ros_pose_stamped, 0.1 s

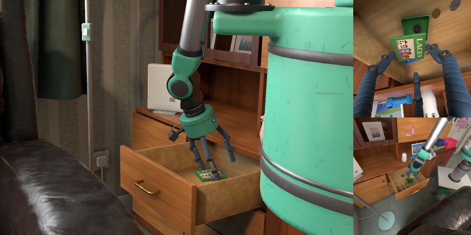R 694 303 100, 23 -33 -91, 44 87 -21, 97. Camera -642 167 574, 95 19 -23, 20 -98 2
pose: {position: {x: 0.6941, y: 0.3035, z: 0.1001}, orientation: {x: 0.210, y: 0.955, z: -0.141, w: 0.154}}
gripper: {position: 0.0967}

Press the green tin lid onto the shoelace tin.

pose: {position: {x: 0.6950, y: 0.3041, z: 0.0907}, orientation: {x: 0.211, y: 0.960, z: -0.123, w: 0.135}}
gripper: {position: 0.0870}
